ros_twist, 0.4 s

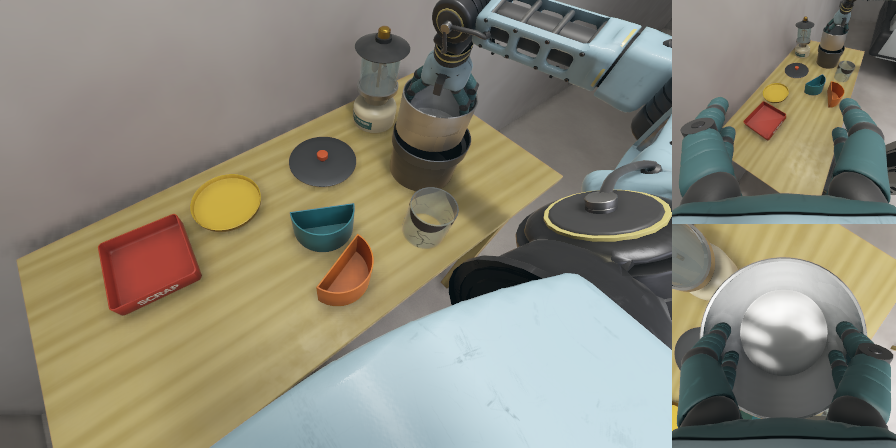R 450 -543 213, 17 -30 -94, -87 -49 0, 109, tips 18 -63 131, 19 62 131, -19 62 132, -19 -63 132. L 350 278 450, 45 -76 -47, -87 -49 -5, 112, tips 19 66 131, 19 -66 131, -19 -66 131, -19 66 131. Base. Head -35 58. Camera 109 -41 634, 43 -30 -85, -57 -82 0

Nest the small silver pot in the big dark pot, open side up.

right_twist: {linear: {x: -0.002, y: -0.012, z: -0.010}, angular: {x: 0.02, y: 0.00, z: -0.06}}
right_gripper: {position: 0.112}
right_thumb: {thumb_x: 0.000, thumb_y: -0.003, thumb_z: 0.000}
right_index: {index_x: 0.000, index_y: 0.005, index_z: -0.004}
right_middle: {middle_x: 0.000, middle_y: 0.006, middle_z: -0.005}
right_ring: {ring_x: 0.000, ring_y: -0.004, ring_z: -0.003}
left_twist: {linear: {x: 0.000, y: 0.000, z: 0.000}, angular: {x: 0.00, y: 0.00, z: 0.00}}
left_gripper: {position: 0.112}
left_thumb: {thumb_x: 0.000, thumb_y: 0.000, thumb_z: 0.000}
left_index: {index_x: 0.000, index_y: 0.000, index_z: 0.000}
left_middle: {middle_x: 0.000, middle_y: 0.000, middle_z: 0.000}
left_ring: {ring_x: 0.000, ring_y: 0.000, ring_z: 0.000}
cmd_vel: {linear: {x: 0.000, y: 0.000}, angular: {z: 0.000}}
head: {pan: 0.00, tilt: 0.00}
